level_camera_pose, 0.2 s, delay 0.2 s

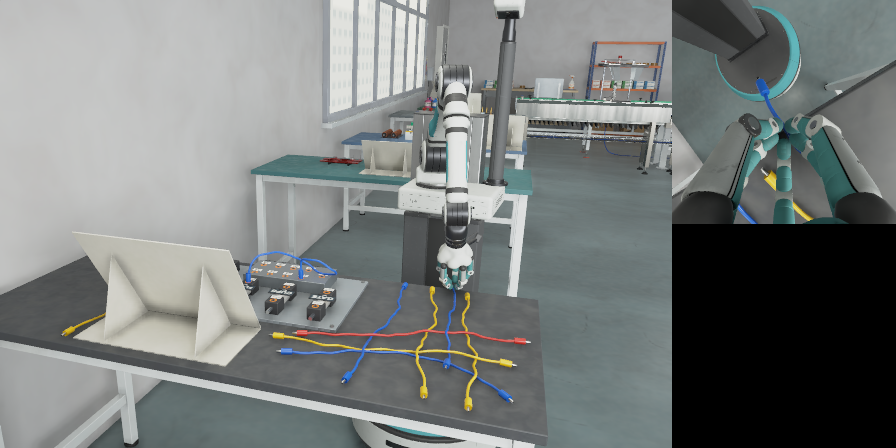R 364 656 1589, 10 95 31, -28 32 -90, 15, tips 0 -16 147, 14 -4 147, 9 12 146, -9 13 147, -14 -5 147. Base. Camera 1499, 0 29 96, 100 -1 0
R591664647510595531472532410015t500500500i500500500m500500500r500500500l500500500 B500500500

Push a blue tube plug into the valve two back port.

R592659652509596526469527409040t500488499i512496500m508510500r493510499l488496500
